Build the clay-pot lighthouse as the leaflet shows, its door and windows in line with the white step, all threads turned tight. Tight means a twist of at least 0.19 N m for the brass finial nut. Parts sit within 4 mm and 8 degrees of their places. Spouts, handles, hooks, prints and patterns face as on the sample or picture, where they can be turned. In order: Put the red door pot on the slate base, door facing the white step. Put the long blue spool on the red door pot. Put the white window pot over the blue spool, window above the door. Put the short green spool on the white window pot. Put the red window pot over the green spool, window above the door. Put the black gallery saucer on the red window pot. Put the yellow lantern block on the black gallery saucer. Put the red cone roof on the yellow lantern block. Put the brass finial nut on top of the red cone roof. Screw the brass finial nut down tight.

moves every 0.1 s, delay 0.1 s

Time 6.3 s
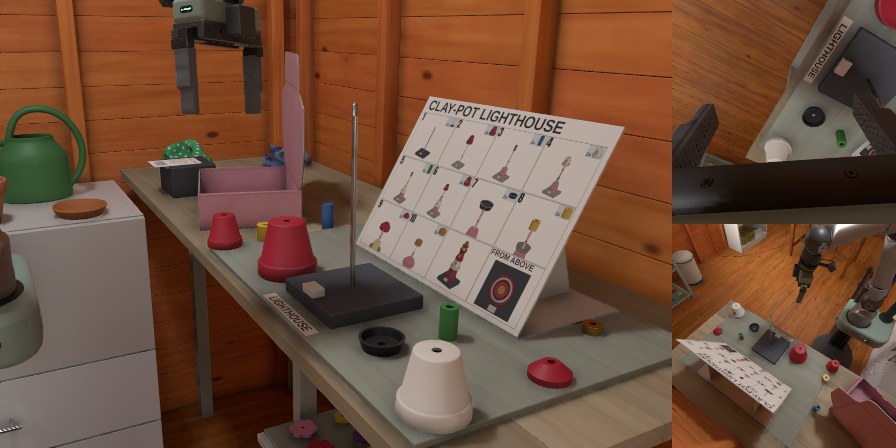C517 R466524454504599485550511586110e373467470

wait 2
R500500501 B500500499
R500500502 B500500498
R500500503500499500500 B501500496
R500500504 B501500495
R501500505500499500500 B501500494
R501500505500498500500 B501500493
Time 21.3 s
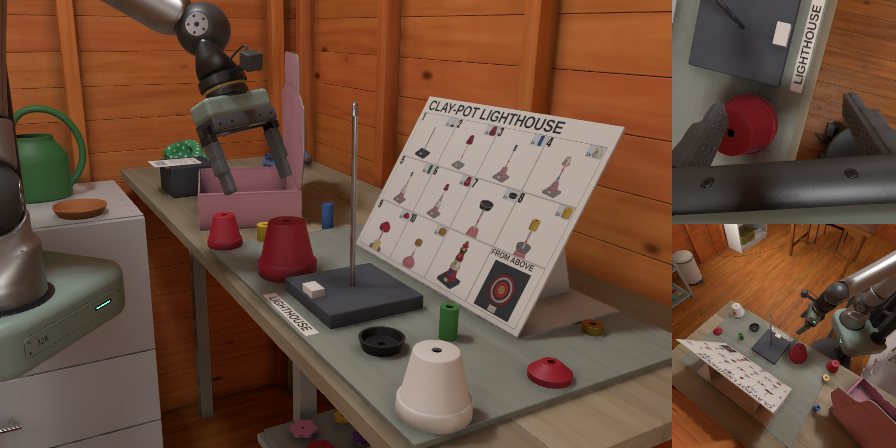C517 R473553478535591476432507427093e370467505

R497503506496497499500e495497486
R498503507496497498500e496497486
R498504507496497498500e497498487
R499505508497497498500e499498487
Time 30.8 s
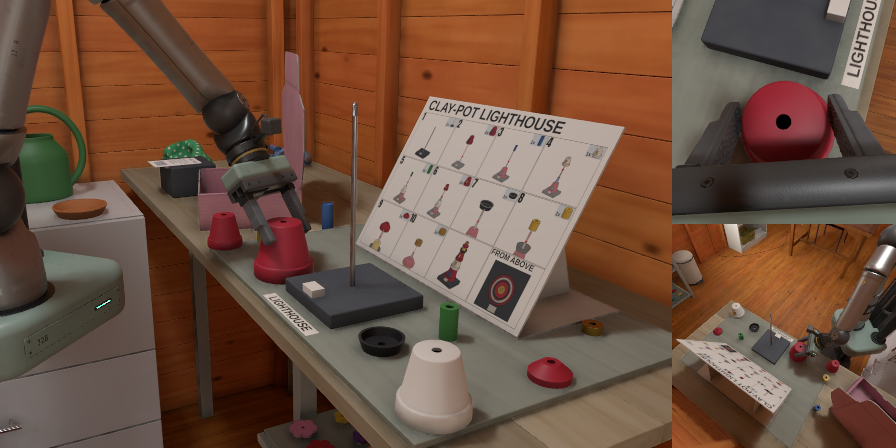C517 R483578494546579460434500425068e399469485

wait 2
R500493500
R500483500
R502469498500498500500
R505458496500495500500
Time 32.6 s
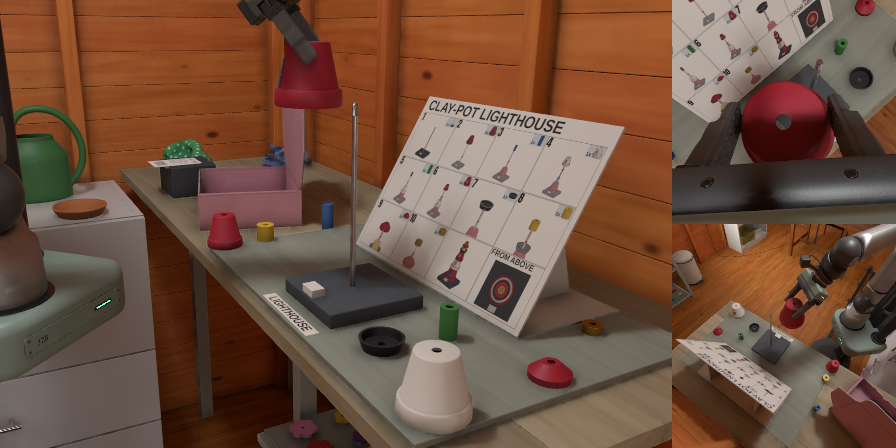C517 R494509483560579490484500401068e369464485

R526485476500489499500
R527497476500489500500
R523513480500490500500
R516526486499491499500
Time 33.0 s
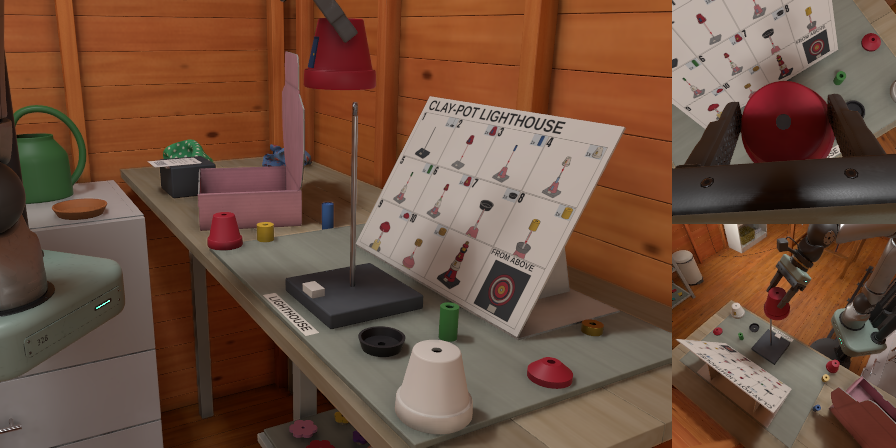C517 R507502472561579503504501400068e380464482

R507536494499492499500
R502541498500493500500
R499533500
R499520500500499500500
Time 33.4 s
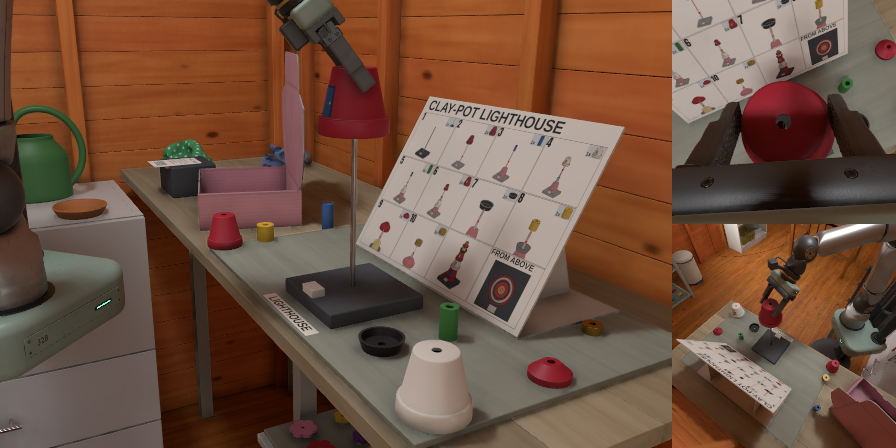C517 R510518470561579509515500401068e385465479

R499509501
hold
hold
hold
R501505501
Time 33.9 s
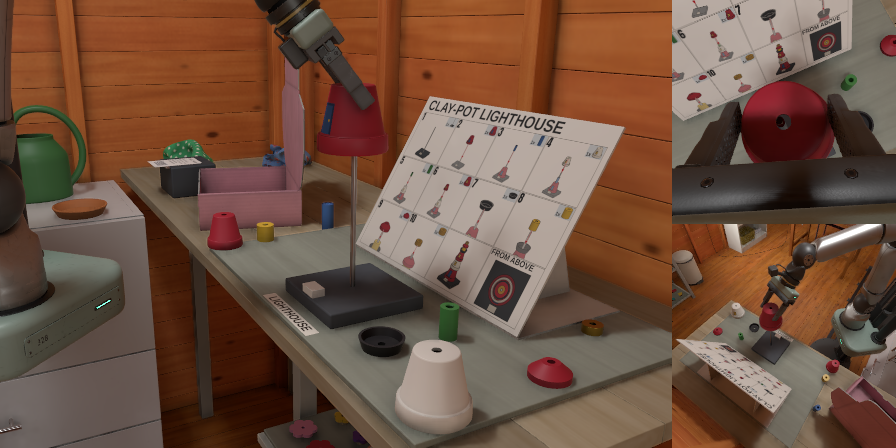C517 R510522470561579510515500401068e385465479

R502510502
R501512502
R500512502
R500512501
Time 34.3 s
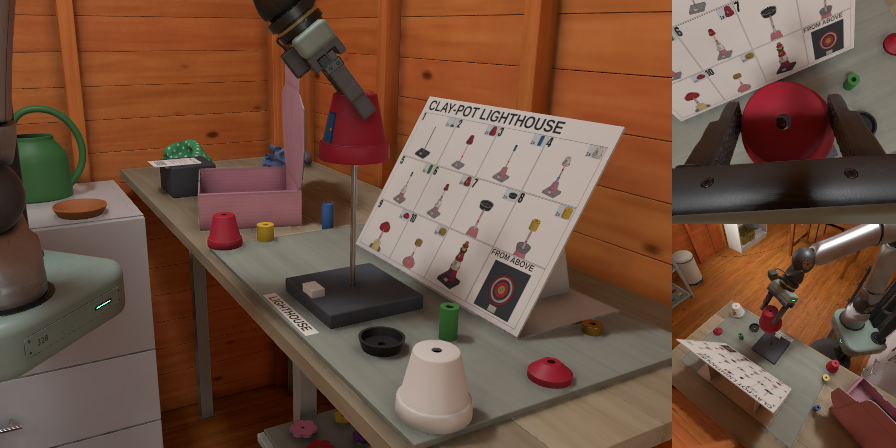C517 R510525470561579510515500401068e386465479

R500515500
R500524499
R500534500
R500543499
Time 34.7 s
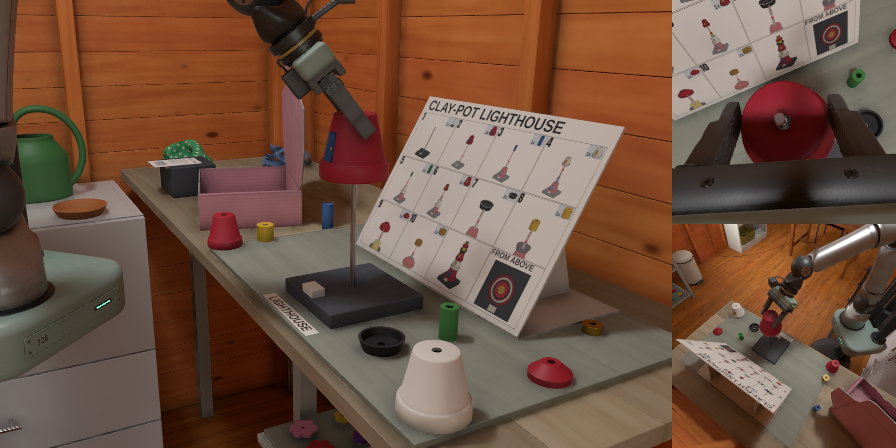C517 R510534471561579510516500401069e388466479

R500547500
R499549500
R499549500
R499544500
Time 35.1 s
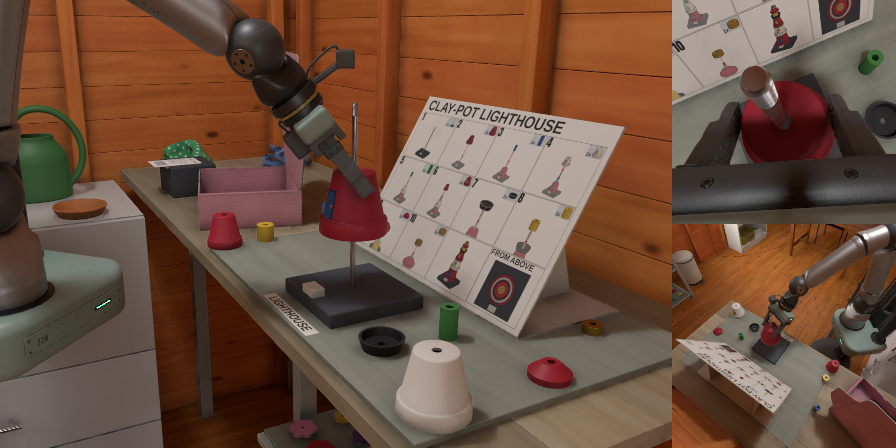C517 R510554471561579509515500401068e395467476

R499538500
R499526500
R500514500
R500505500
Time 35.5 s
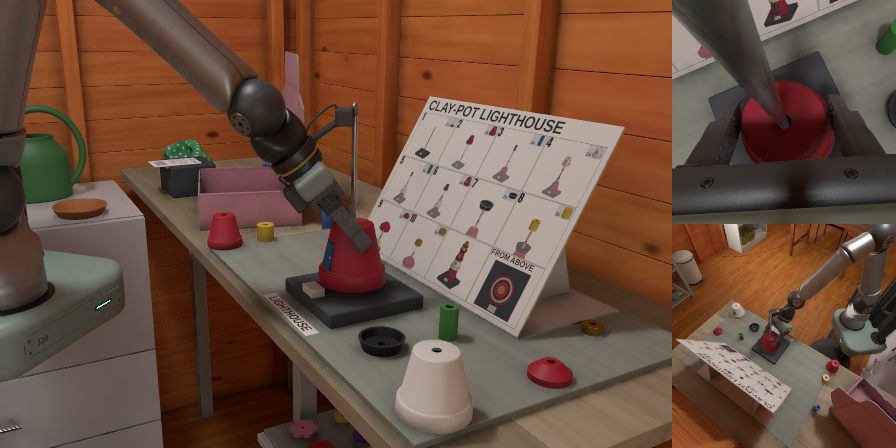C517 R510571471561579509515500401068e402470472

hold
hold
R500500500500500500514
hold
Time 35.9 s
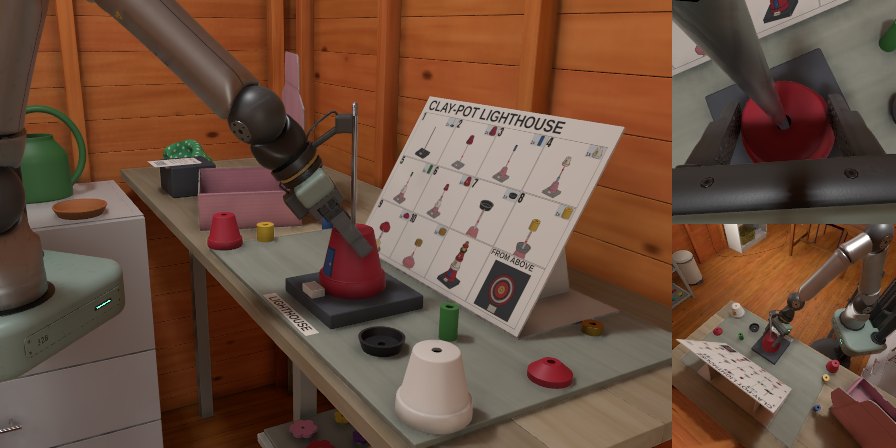C517 R510572471561579510515500401068e403471471

hold
hold
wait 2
R493498499
R485494498
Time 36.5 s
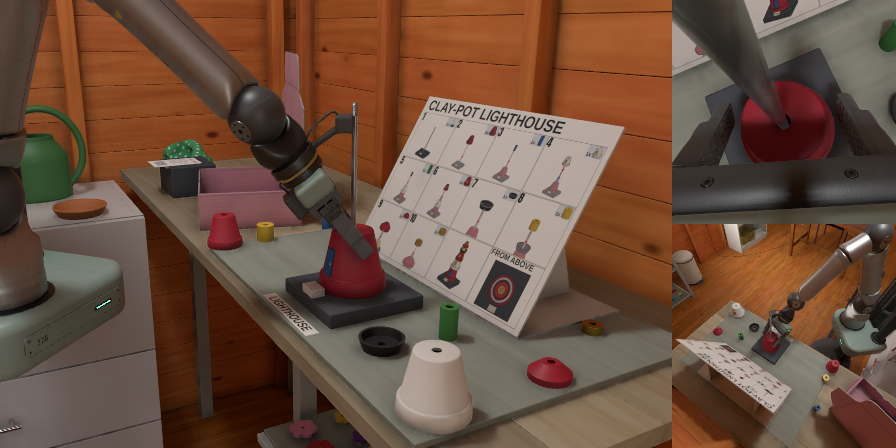C517 R510572471561579510515500401082e403471471

R476488498500498500500
R471485502500496500500
R476482513500491500500
R485480527500485500463
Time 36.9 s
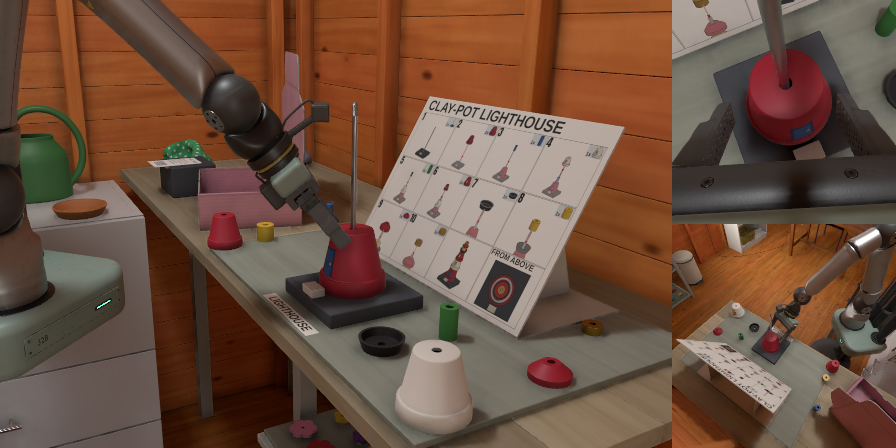C517 R502569470561579511517500402082e393467472

R494480538500478500500
R500482545500473500500
R504490549500471500500
R504499551500471500500
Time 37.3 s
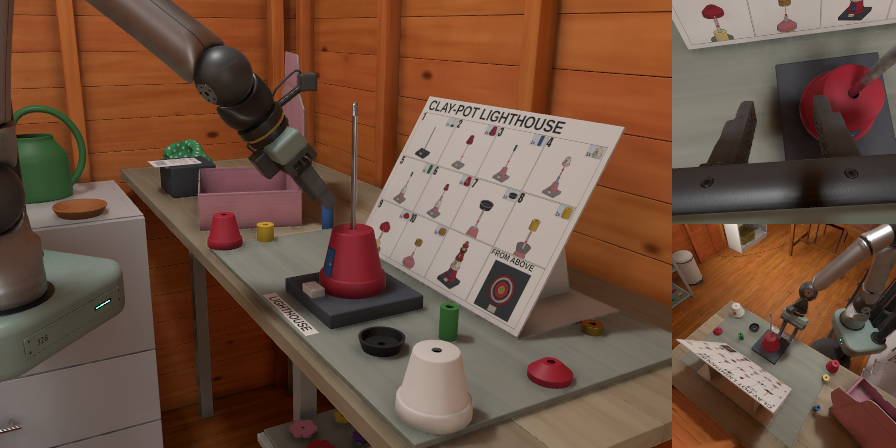C517 R497560484556578526543500410045e388466476

R504506550501471499500
R503512548501470499500
R503515548501470500500
R503515548501471500500
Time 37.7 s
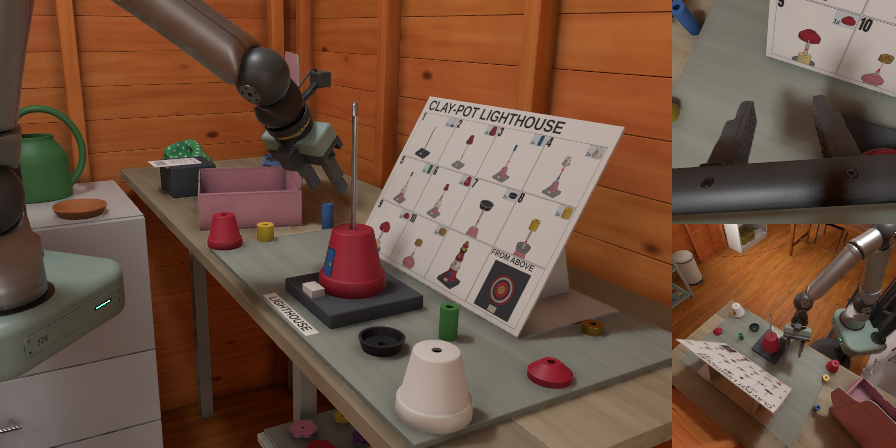C517 R498561509536578551582499443045e400470471

R503514547501471499500
R502512548501471499500
R502510548500471500500
R502509547500472500500e541526514
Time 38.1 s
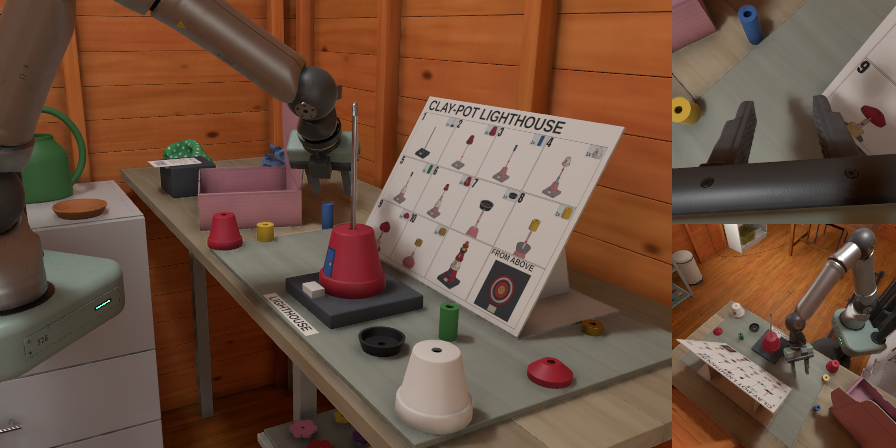C517 R500567530510577563599499485045e419479468

R501512544501477500500
R499516539501483500500
R498515526501491499500
R498512515500497499500
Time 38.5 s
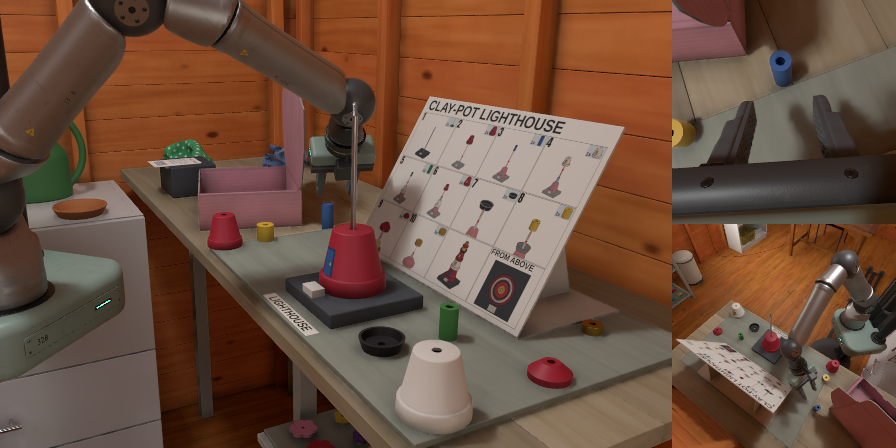C517 R500573550487577562598499522045e435490474

R498506506
R500502502
hold
hold
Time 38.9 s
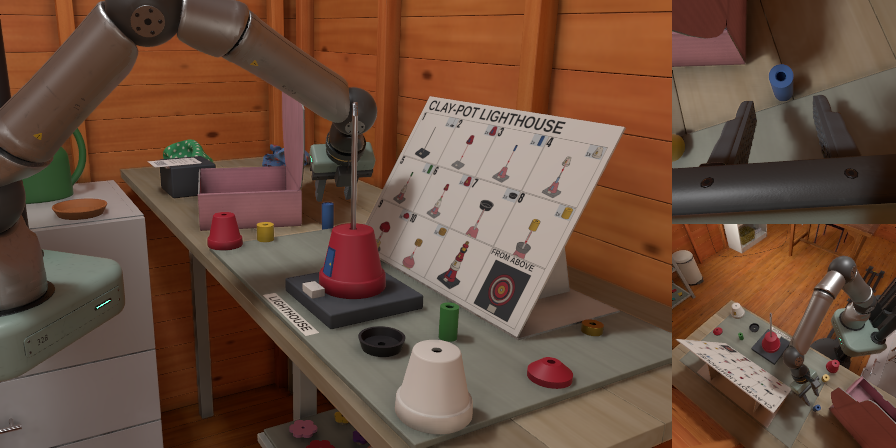C517 R499576554486577562597498524045e437492476

R499504504
R498509509500500501500
R496516517
R495521522501500501500
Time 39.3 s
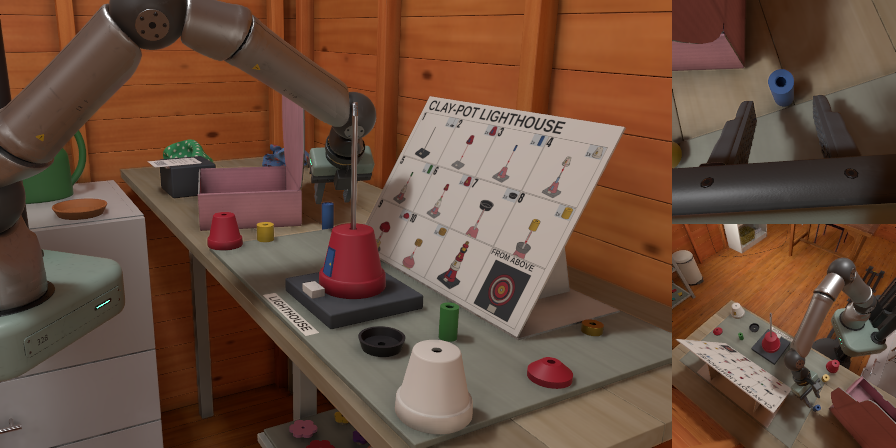C517 R499579557485577562597499524045e438493477

R495521521
R496517517
R497512511
R498507507
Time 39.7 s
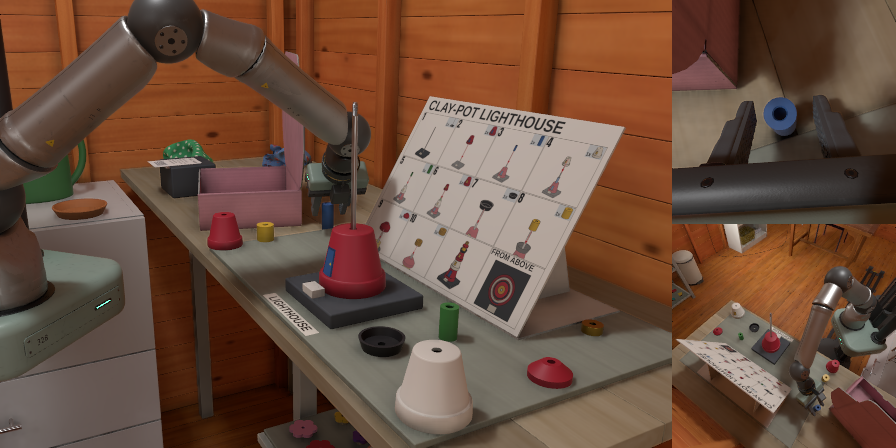C517 R497588565484576562597500524045e443498481

R499503503
R500501501
hold
R500500500500500500460
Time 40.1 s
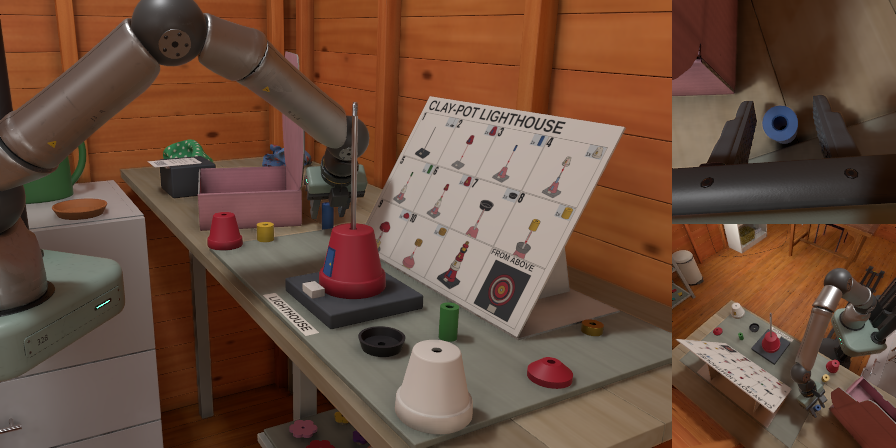C517 R496589567485576563597500524045e444499482

R500500500500500500460
R500500500500500500469
hold
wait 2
R500493500
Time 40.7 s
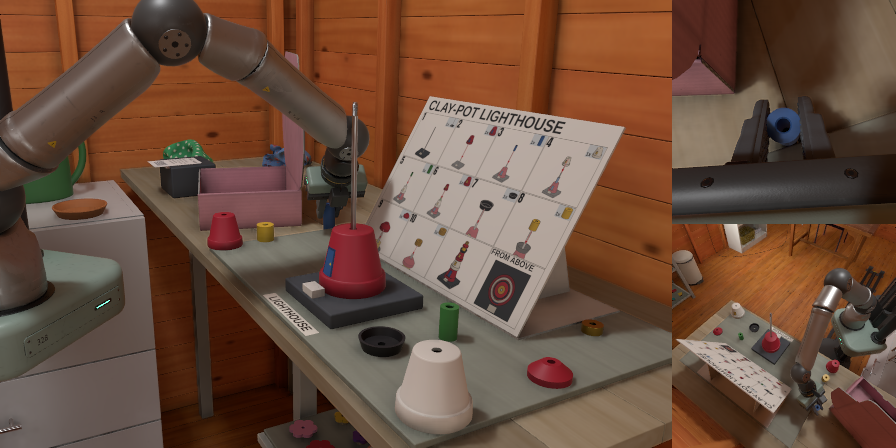C517 R496589567485577562597500524021e444499482

R500484498
R502472491500503500500
R503463482500506500500
R504460473500510500500
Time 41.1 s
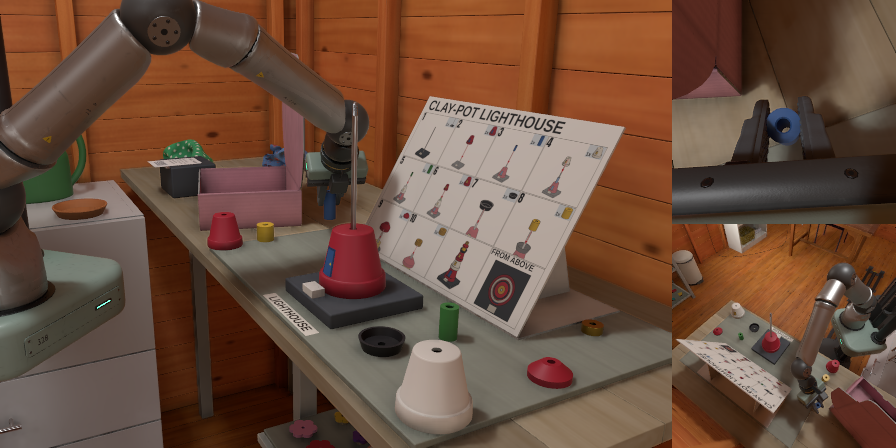C517 R497580564487577563598500521021e440495481

R505462467500515501500
R506463464500519501500
R506465462500520500500
R507466460500520500500
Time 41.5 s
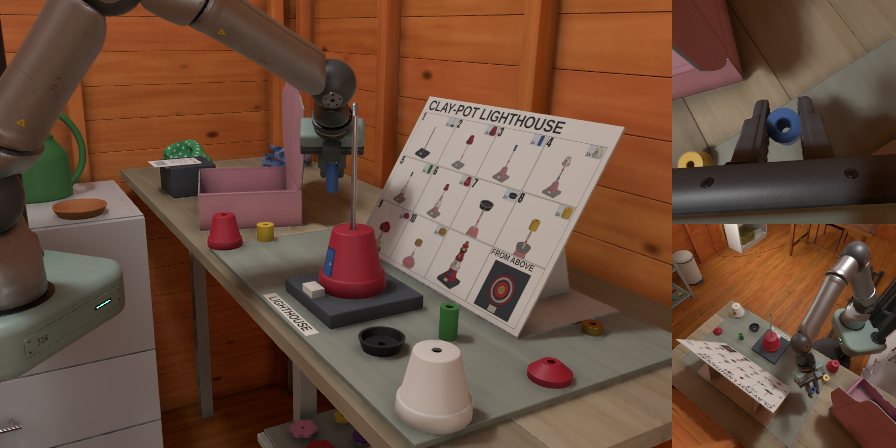C517 R499562549502576564600500496021e426483474

R507467459500520500500
R507467460500521500500
R506467459500521500500
R507467458500520500500
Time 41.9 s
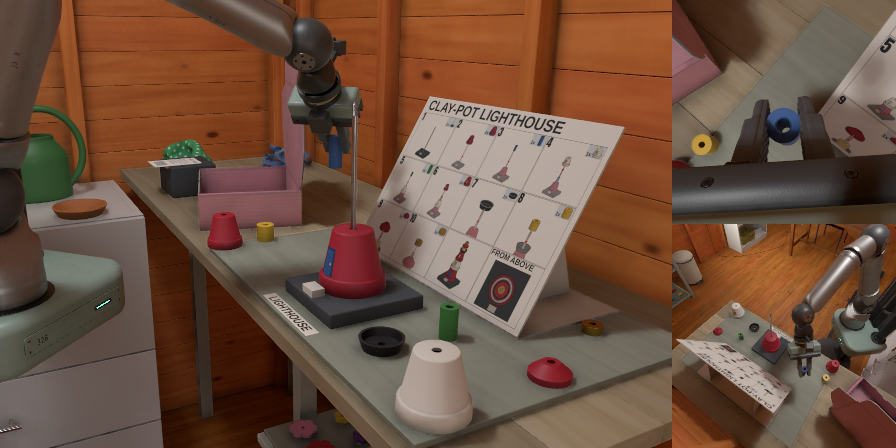C517 R502547530523576560593500464021e409473473

R507468458500520500500
R507469457500521500500
R506469457500521500500
R507469456499521500500
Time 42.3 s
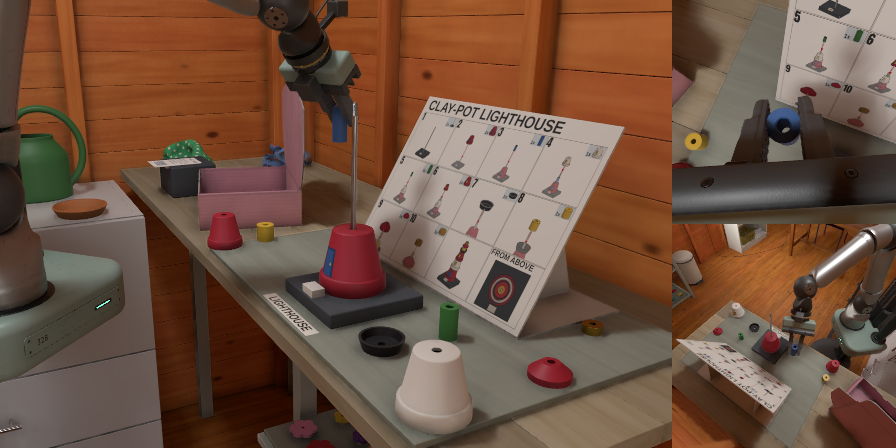C517 R505535514539576552580500440021e395467475

R507469456499521501500
R507470455500520500500
R507471454500520500500
R506472455500519500500
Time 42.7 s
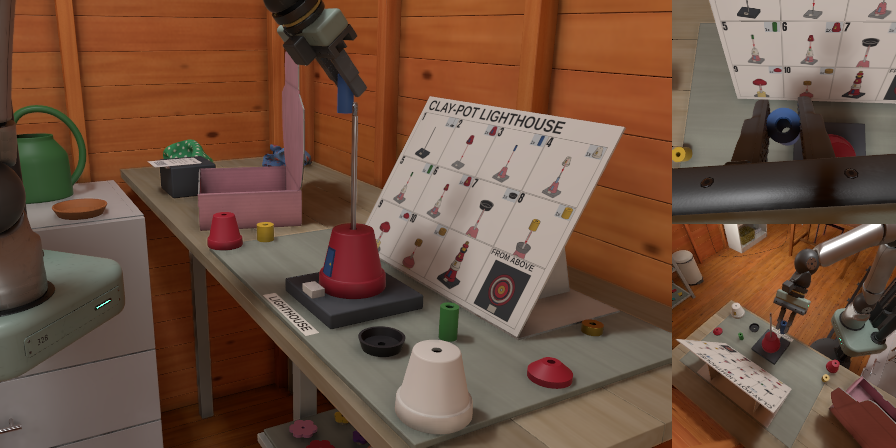C517 R508519491554577535553500415021e387466478

R506474457500516500500
R505482464500510500500
R504491472500505500500
R502501484
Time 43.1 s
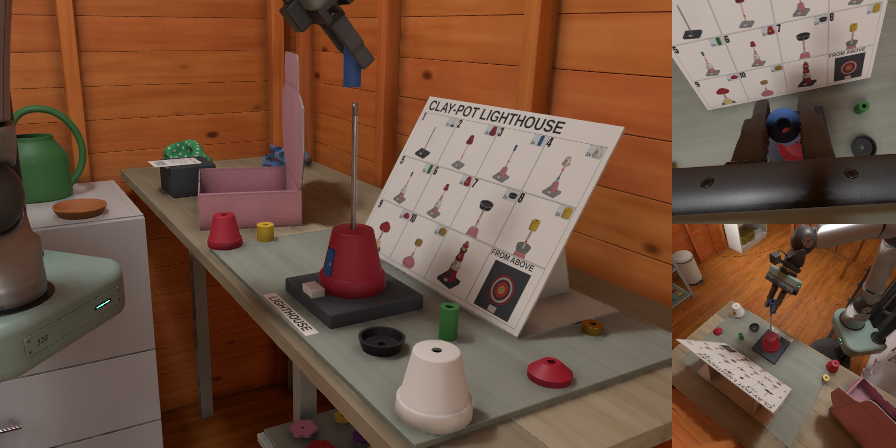C517 R510510473560577523535501406021e386465477

R501508494499501500500
R500507499
hold
R500500500
